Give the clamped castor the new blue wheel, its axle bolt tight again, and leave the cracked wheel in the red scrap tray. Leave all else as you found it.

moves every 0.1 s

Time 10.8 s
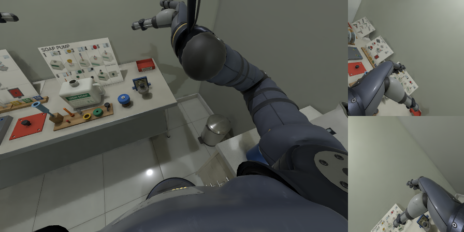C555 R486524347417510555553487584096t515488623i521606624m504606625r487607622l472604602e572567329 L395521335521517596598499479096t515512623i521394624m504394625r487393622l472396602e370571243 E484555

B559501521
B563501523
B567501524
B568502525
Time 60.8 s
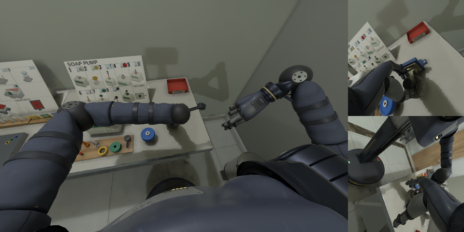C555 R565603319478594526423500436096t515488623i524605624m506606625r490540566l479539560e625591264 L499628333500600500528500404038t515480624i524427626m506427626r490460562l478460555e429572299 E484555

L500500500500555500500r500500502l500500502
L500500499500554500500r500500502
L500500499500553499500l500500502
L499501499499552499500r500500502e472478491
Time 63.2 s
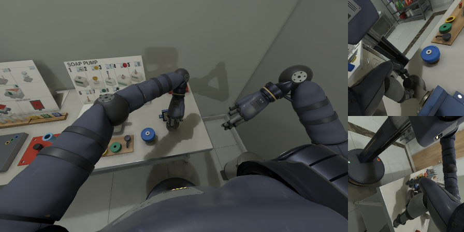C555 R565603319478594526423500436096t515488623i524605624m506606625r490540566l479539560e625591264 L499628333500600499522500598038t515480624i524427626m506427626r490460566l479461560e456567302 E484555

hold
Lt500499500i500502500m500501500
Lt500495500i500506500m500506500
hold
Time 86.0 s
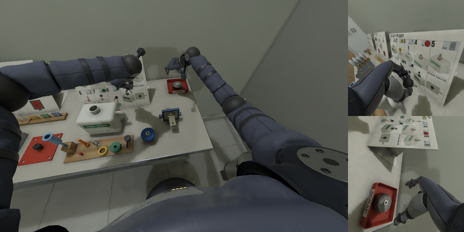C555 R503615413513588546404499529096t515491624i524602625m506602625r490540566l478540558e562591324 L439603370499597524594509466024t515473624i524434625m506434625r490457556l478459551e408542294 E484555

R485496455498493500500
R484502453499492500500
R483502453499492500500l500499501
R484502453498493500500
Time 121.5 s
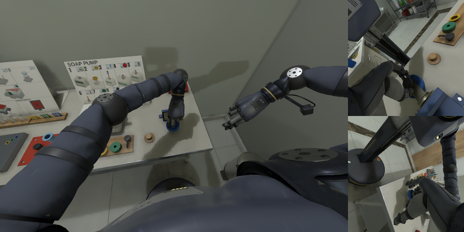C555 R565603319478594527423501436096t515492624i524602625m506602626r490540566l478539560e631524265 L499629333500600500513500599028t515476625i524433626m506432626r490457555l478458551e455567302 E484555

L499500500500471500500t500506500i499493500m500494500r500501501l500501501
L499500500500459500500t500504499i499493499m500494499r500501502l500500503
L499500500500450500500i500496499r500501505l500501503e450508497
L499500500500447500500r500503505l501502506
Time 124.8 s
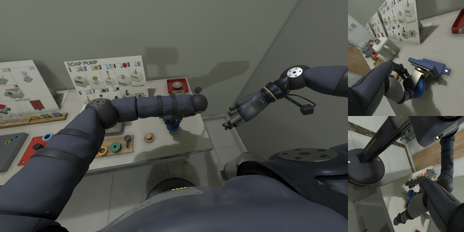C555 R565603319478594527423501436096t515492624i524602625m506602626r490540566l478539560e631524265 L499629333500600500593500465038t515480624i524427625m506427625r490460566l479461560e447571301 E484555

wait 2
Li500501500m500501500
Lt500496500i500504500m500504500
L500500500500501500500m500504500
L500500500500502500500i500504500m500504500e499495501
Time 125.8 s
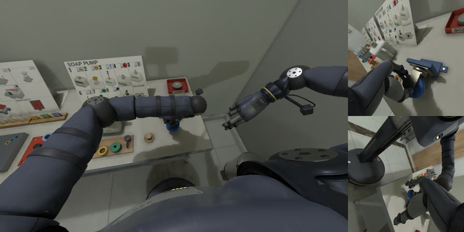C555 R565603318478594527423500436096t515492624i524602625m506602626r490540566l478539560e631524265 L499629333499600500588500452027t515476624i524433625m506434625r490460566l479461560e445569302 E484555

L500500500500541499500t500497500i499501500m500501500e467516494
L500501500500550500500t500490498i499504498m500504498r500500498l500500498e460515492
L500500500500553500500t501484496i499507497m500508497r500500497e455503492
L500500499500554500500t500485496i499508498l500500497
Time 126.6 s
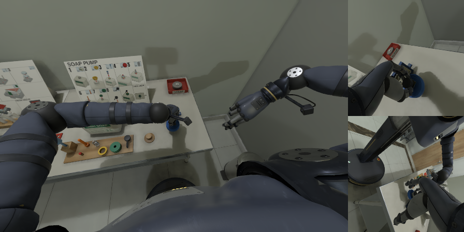C555 R565603319478594527423501436096t515492624i524602625m506602626r490540566l478539560e631524265 L499629333499600500458500409024t516474624i524434625m506434625r490460561l479460555e411567295 E484555

L499500500499544499500
L499500500499536499500t499486497r500499497l500500498
L499500500500532499500
L499500500500530499500r500499498l500500498
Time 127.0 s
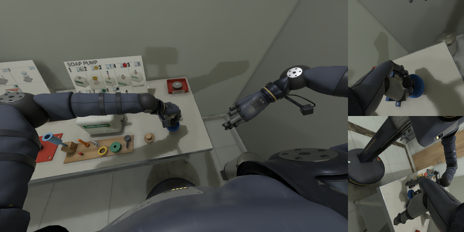C555 R565603318478594527423501436096t515492624i524602625m506602626r490540566l478539560e631524265 L499629332499600500414499448024t516474624i524435625m506434625r491459558l479460553e407557294 E484555

L499500501499529500500
L500500501499530500500t500486496r499499498l500499499e504517500
L500500501499531500500e506533498
L500500501499536499500e514544498
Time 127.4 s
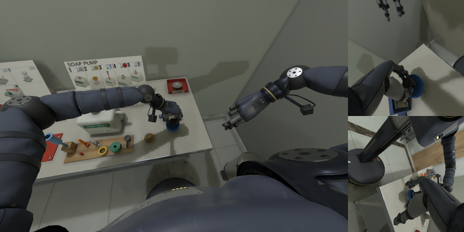C555 R565603319478594527423501436096t515492624i524602625m506602626r490540566l478539560e631524265 L499629333499600500400499491024t516474624i524435625m506434625r490458556l479459552e409564294 E484555

L499500500499543499500e525535503
L499500500499548500500
L500500501500552501500
L500500500500554500500
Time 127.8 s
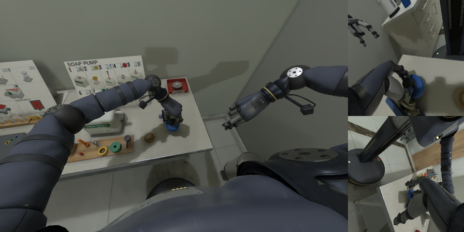C555 R565603319478594527423501436096t515492624i524602625m506602626r490540566l478539560e631524265 L499629333500600500418499557024t516473624i524434625m506434625r490458556l478459552e423573298 E484555

L500500500500555500500
L500500500500555500500e559487511
L500500500500554501500
L500499500500548501500
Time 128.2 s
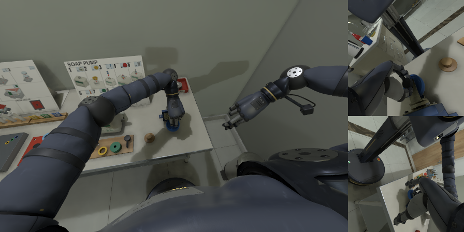C555 R565603318478594527423501436096t515492624i524602625m506602626r490540566l478539560e631524265 L499629333501600500485500599024t516473624i524435625m506434625r490458556l478459552e447569302 E484555

L500499500500536501500
L500500500500522501500
L500499500500510501500
hold
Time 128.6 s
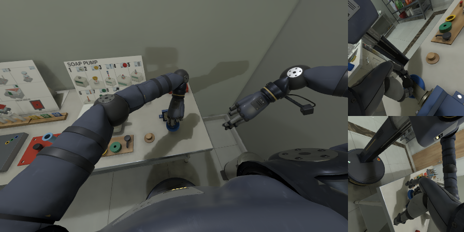C555 R565603318478594527423501436096t515492624i524602625m506602626r490540566l478539560e631524265 L499629333501600500522500598024t516474624i524435625m506434625r490458556l478459552e456567302 E484555

hold
Lt500489497i499506498m500506498r500499500l500500499
L500500500500498500500t500496499i500502499m500502499l500500499
L500500500500496500500t500501500i500499500m500499500r500501500l500500501
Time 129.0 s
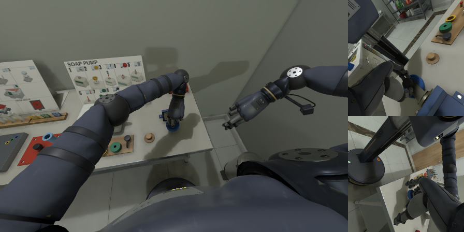C555 R565603319478594527423501436096t515492624i524602625m506602626r490540566l478539560e631524265 L499629333500600500520500598025t516474624i524434625m506434625r490457556l478459551e456567302 E484555

L500500500500493500500t500502500i500498500m500498500r500501500l500500501
L500500500500484500500t500503500i500497500m500497500e488500501
L500500500500472500500t500504500i500496500m500496500
L499500500500459500500t500504500i500495500m500495500r500500503l500500501
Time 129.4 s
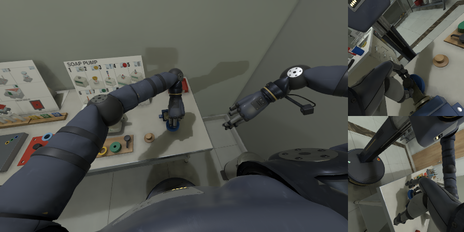C555 R565603318478594527423500436096t515492624i524602625m506602626r490540566l478539560e631524265 L499629333500600500488500599033t516478624i524430625m506430625r490458556l478459552e451568302 E484555

L499500500500450500500r500501504l501503503e449510496
L499499500500446500500r500501507l501502504
L499500499500445500500l501501502e441509488
L499500499501445499500r500500504l500500502
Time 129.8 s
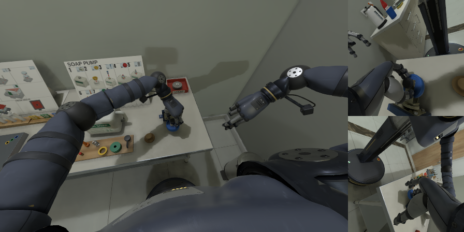C555 R565603318478594527423500436096t515492624i524602625m506602626r490540566l478539560e631524265 L499629333499600500420499560038t516480624i524427625m506427625r490460563l478461555e428572299 E484555

L500500499501447499500r500500502l500500502
L500500499500451499500r500500502e458497485
L500500500500455499500r500500502l501500502
L500500500501459499500t499500500
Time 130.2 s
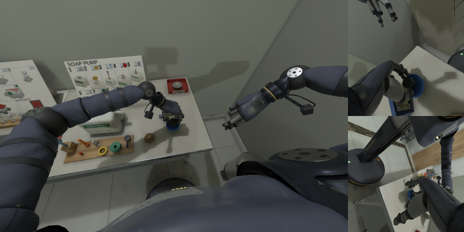C555 R565603318478594527423500436096t515492624i524602625m506602626r490540566l478539560e631524265 L499629333499600500400499493038t516480624i524427625m506427625r490460566l479461558e410571293 E484555

L500500499501462500500l501500502e483493493
L500500499500463500500
L500499499500463499500l500500501
L500500500500461500500
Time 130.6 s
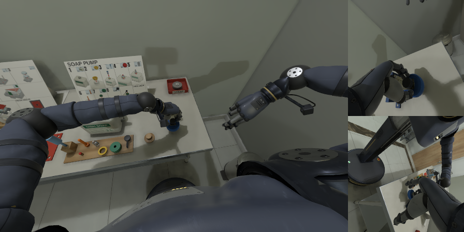C555 R565603319478594527423501436096t515492624i524602625m506602626r490540566l478539560e631524265 L499629332499600500419499442038t515480624i524427625m506427625r490460566l479461559e405569291 E484555

L500500500500459500500
L501500500500455500500
L501500501501449500500
L501500501501446501500
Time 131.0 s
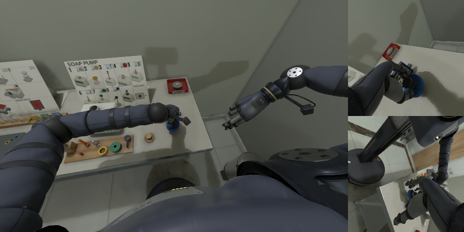C555 R565603319478594527423501436096t515492624i524602625m506602626r490540566l478539560e631524265 L499629333501600500476500403038t515480624i524427625m506427625r490460566l479461559e411578291 E484555

L501500500500445501500e545520510
L500500500500445501500
L500500500500445501500e551510508
L500501498499445501500e549491513
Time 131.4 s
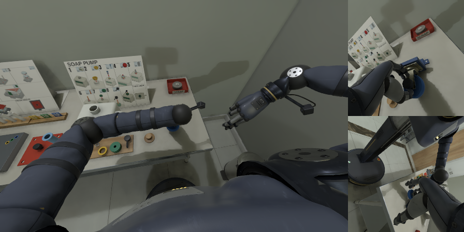C555 R565603319478594527423501436096t515492624i524602625m506602626r490540566l478539560e631524265 L499629333501600500555499416038t515480624i524427625m506427625r490460566l479461559e431586295 E484555

L501500499499446501500e545467519
L500499500499454502500e537458518
L499498500499466502500e527467511
L499499499499480501500e515482505
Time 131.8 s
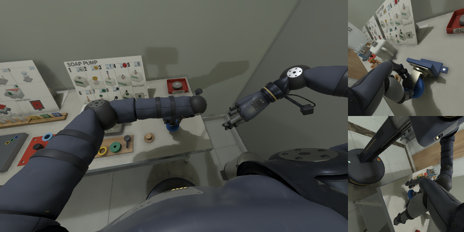C555 R565603318478594527423501436096t515492624i524602625m506602626r490540566l478539560e631524265 L499629333500600500592500462038t515480624i524427625m506427625r490460566l479461559e446572301 E484555

hold
hold
L500500500500500500500
L500500500
Lt500499500i500501500m500501500
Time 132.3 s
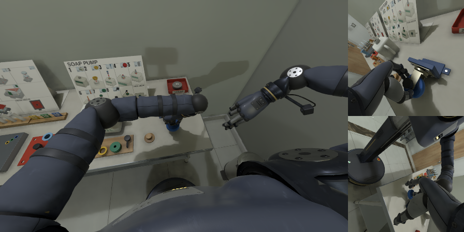C555 R565603318478594527423501436096t515492624i524602625m506602626r490540566l478539560e631524265 L499629333500600500594500465038t515480624i524427625m506427625r490460566l479461559e448570302 E484555

Lt500496500i500505500m500505500
L500500500500501500500
Lt500496500i500505500m500505500
L500500500500502500500t500497500i500505500m500505500
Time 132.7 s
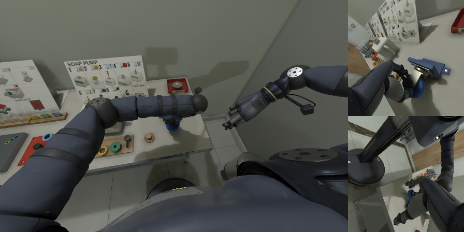C555 R565603319478594527423501436096t515492624i524602625m506602626r490540566l478539560e631524265 L499629333500600500593500464029t515476624i524432625m506432625r490460566l479461559e448570302 E484555

L500500500500503500500t500497500i500505500m500505500
L500500500500504500500t500500501i499500500m500499500
L500500499500512500500t501496499i499502499m500502499r500500499
L500500499499524500500t501489498i499505499m500505498r500500497l500500498e483499500
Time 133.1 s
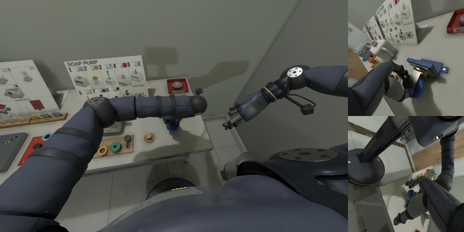C555 R565603319478594527423501436096t515492624i524602625m506602626r490540566l478539560e631524265 L499629333500600500589500455027t515476625i524433625m506433625r490460566l479461559e446569302 E484555

L500500500499538500500t501483495i499509497m500508497l501500497e471511496
L500500500500548499500t500485496r500500497e460517492
L499500500500552499500t500484495i499510497m500509497r500500497l501499497e454508491
L499500500500554500500t500484496i499509498r500500497
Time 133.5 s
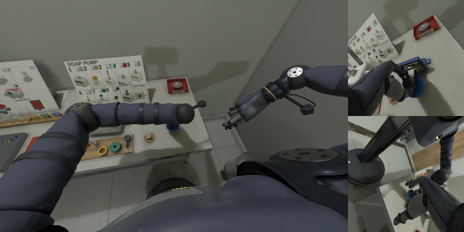C555 R565603319478594527423501436096t515492624i524602625m506602626r490540566l478539560e631524265 L499629333500600499543499410024t516474624i524435625m506434625r490460562l479461556e430574299 E484555

L500500500500555500500r500500497l500500498
L500500500500554499500r500500497l500500498
L499500499500553499500
L499500499500553499500r500499497l500499498e469476491
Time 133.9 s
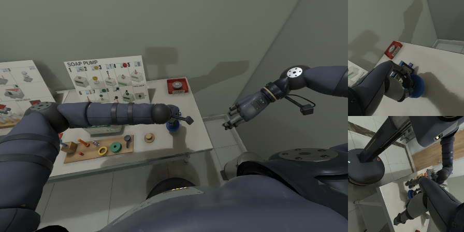C555 R565603319478594527423500436096t515492624i524602625m506602626r490540566l478539560e631524265 L499629333499600500464500407024t515474624i524435625m507435625r490460559l479460553e412567295 E484555

L499500499499547500500
L499500500499538500500
L499500500499532499500r500499499l500499499
L499500500499530499500
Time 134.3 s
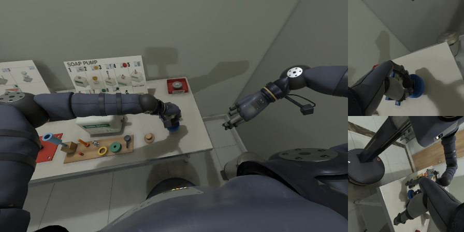C555 R565603318478594527423500436096t515492624i524602625m506602626r490540566l478539560e631524265 L499629333499600500417499445024t515474624i524435625m507434625r490459557l478459552e407557294 E484555

L499500500499530500500
L499500501500530500500r499499499e503514500
L500500500500530500500e504531498
L500500500499534500500e510542497
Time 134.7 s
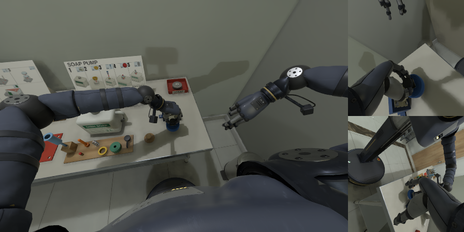C555 R565603319478594527423501436096t515492624i524602625m506602626r490540566l478539560e631524265 L499629333499600501401499486024t516474624i524435625m507435625r490458556l478459551e408562294 E484555

L499500500499541500500e523540502
L499500500499547500500
L500500500500551500500
L500500500500554500500
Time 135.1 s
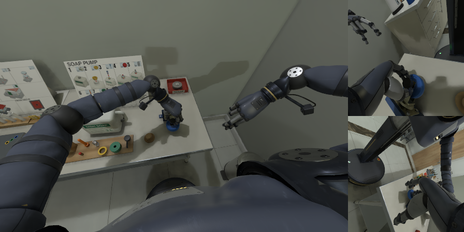C555 R565603318478594527423501436096t515492624i524602625m506602626r490540566l478539560e631524265 L499629333500600500410500543024t515473624i524435625m507434625r490458556l478459551e422573297 E484555

L500500500500555500500e557492514
L500500500500555501500
L500500500500555501500
L500500500500551501500e550486502
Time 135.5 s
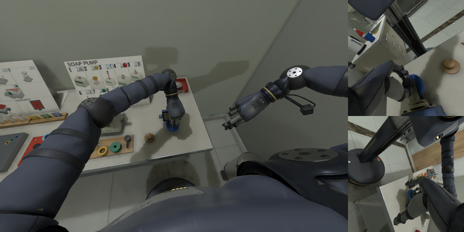C555 R565603318478594527423501436096t515492624i524602625m506602626r490540566l478539560e631524265 L499629333501600500469500595024t515474624i524435625m507434625r490458556l478459551e446570302 E484555

L500500500501540501500
L500500500501527501500
L500500500501513501500
Lt499484495m499508497
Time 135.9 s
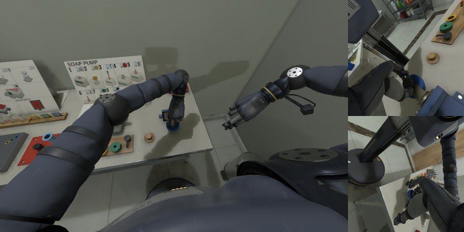C555 R565603318478594527423501436096t515492624i524602625m506602626r490540566l478539560e631524265 L499629333500600499521500598024t516474624i524435625m507435625r490458556l478459551e456567302 E484555

hold
hold
L500500500500500500500t499489497i499505498m500505498
L500500500500499500500t500497500i500501500m500501500
L500499500500497500500t500501500i500499500m500499500
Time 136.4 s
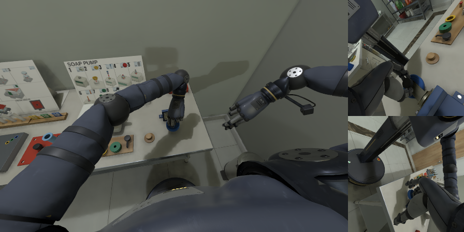C555 R565603319478594527423501436096t515492624i524602625m506602626r490540566l478539560e631524265 L499629333500600500521500598025t515474624i524434625m506434625r490458556l478459551e456567302 E484555

L500500500500493500500t500502500i500498500m500498500
L500500500500483500500t500503500i500497500m500497500
L500500500500472500500t500505500i500494500m500494500r500500501l500500501
L499500500500459500500i500494500r500500503e462506500
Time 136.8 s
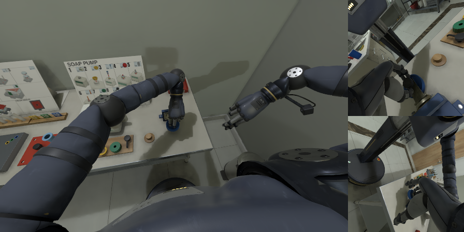C555 R565603319478594527423501436096t515492624i524602625m506602626r490540566l478539560e631524265 L499629333500600500503500600030t515477624i524432625m506432625r490458556l478459551e451568302 E484555

L498500500501450500500t500502500r500501503l501502505
L498500500500446500500r500502507l500501503
L499500500500446499500l501503504e442510488
L500499500501446499500i499500500r500500504l501502503
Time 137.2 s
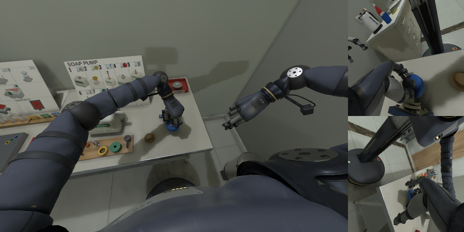C555 R565603318478594527423500436096t515492624i524602625m506602626r490540566l478539560e631524265 L499630333499600500434499575038t515480624i524426625m506427625r490459562l478460555e429572299 E484555

L500499499500446499500r500500502l501501503
L500500499500450499500r500500502e457497485
L499500499501455499500
L500500500501459500500l500499501
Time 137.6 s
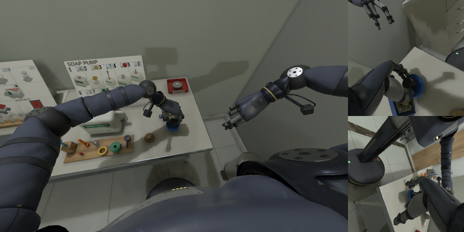C555 R565603319478594527423500436096t515492624i524602625m506602626r490540566l478539560e631524265 L499629333499600500400499501038t515480624i523426625m506427625r490460566l479461558e410571293 E484555

L500500500500462500500e484493493
L500500499500463499500
L500500499500463499500
L500500499500462500500
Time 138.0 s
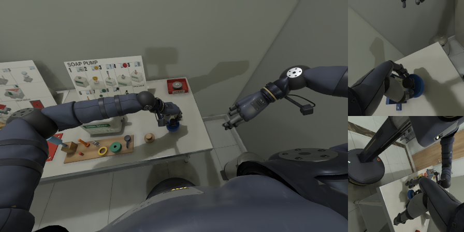C555 R565603319478594527423500436096t515492624i524602625m506602626r490540566l478539560e631524265 L499630333500600500412500453038t515480624i523426625m506427625r490460566l479461559e405570291 E484555

L500500500500460500500
L501500501501455500500
L501500501501449501500
L501500500500445501500
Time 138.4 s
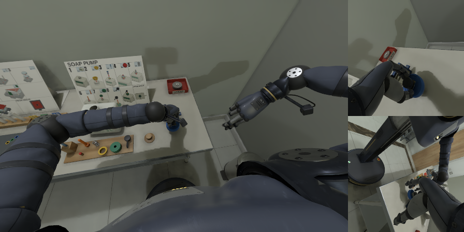C555 R565603319478594527423501436096t515492624i524602625m506602626r490540566l478539560e631524265 L499630333500600500466500406038t515480624i523426625m506427625r490460566l479461559e411579291 E484555

L500500500500445500500e545519510
L500500500500445501500
L500500500500445501500e552510509
L501501498499445501500e550492513
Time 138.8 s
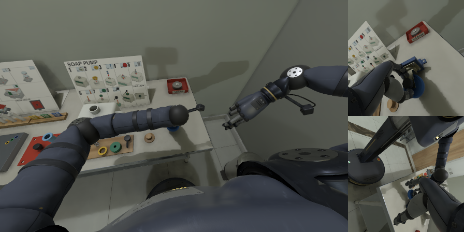C555 R565603318478594527423501436096t515492624i524602625m506602626r490540566l478539560e631524265 L499629333502600500546500411038t515480624i523426625m506427625r490460566l479461559e431586295 E484555

L501500499499446502500e546467519
L500499500499454502500e537458518
L499498500499466501500e525468511
L499499499499480501500e515482505
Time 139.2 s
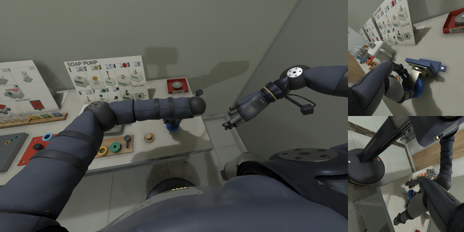C555 R565603318478594527423501436096t515492624i524602625m506602626r490540566l478539560e631524265 L499630333500600500591500459038t515480624i523426625m506427625r490460566l479461559e446573301 E484555

L499499499
hold
L499499500500500500500
hold
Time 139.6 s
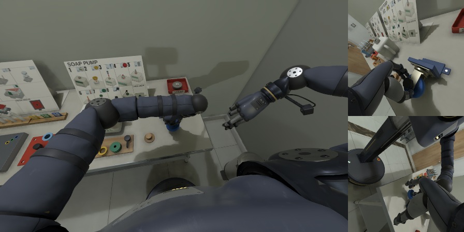C555 R565603318478594527423501436096t515492624i524602625m506602626r490540566l478539560e631524265 L499629333500600500594500465038t515480624i523426625m506427625r490460566l479461559e448571302 E484555

Lt500499500i500502500m500502500
L500500500t500495500i500505500m500505500
L500500500500501500500m500505500
Lt500496500i500505500m500505500
L500500500500502500500t500496500i500505500m500505500
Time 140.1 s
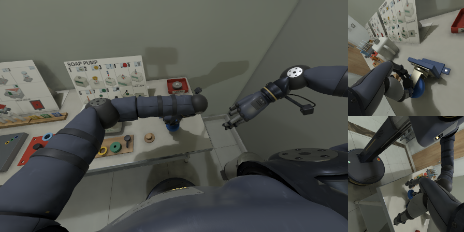C555 R565603319478594527423501436096t515492624i524602625m506602626r490540566l478539560e631524265 L499629333500600500593500464029t515476624i523431625m506432625r490460566l479461559e447571302 E484555

L500500500500503500500t500501500i500505500m500505500
L500500500500504500500t500499500i500501500m500501500
L500500500500511500500t501485496i499507498m500507497r500500499l500500499
L500501499499522500500t502470490i498513496m500513494r500500497l501500497e485500500
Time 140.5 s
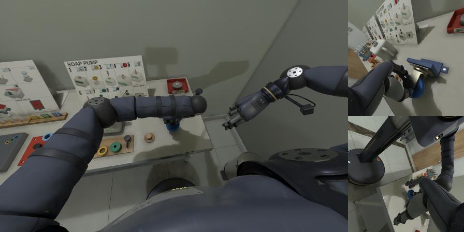C555 R565603319478594527423501436096t515492624i524602625m506602626r490540566l478539560e631524265 L499629333500600500590500456026t516475624i523434626m506434626r490460566l478461559e446570302 E484555

L500501500499534500500t503464485i498517494m500517492e474507497
L500500500500543499500t503466486i498517494r500500497e465515493
L499500500500547499500t503465486i498518494m499518492r500500497l501500498e459511492
L499500500500548499500t503466486l500500498e457504491
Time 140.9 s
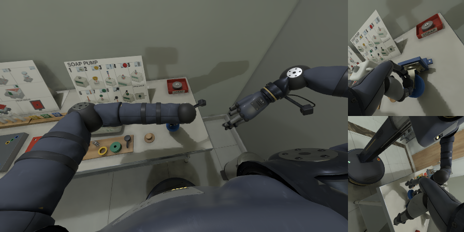C555 R565603319478594527423501436096t515492624i524602625m506602626r490540566l478539560e631524265 L499629333500600499549500413023t516473624i524435625m507435625r490460562l479461556e432574300 E484555

L500500500500548500500t502469488i498516495m499516493r500500497l500500498
L500500500500549500500t502466486i497517494m499517493r500499497l500500498
L500500500500549499500t503465485m499517492l500499498e461481491
L500500500500549499500r500499497l500499498
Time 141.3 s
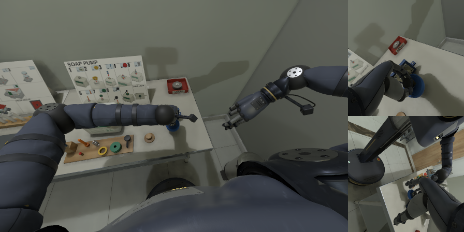C555 R565603319478594527423501436096t515492624i524602625m506602626r490540566l478539560e631524265 L499629333499600500487500401023t516473624i524435625m506435625r490459559l479460554e415569296 E484555

L499500500500547500500
L499501500499544500500e483476496
L499501500499540499500t501466486i498518494r500499499l500499499
L499500500499535499500
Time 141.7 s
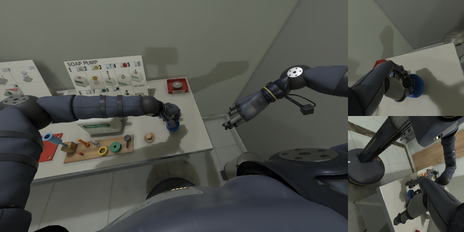C555 R565603319478594527423501436096t515492624i524602625m506602626r490540566l478539560e631524265 L499629333499600500422499437022t517472624i523434625m505435625r490459557l478459552e407559294 E484555

L499500500499531500500
L499500501500530500500r499499499
L500500501500531499500
L500500500499532499500e506534498
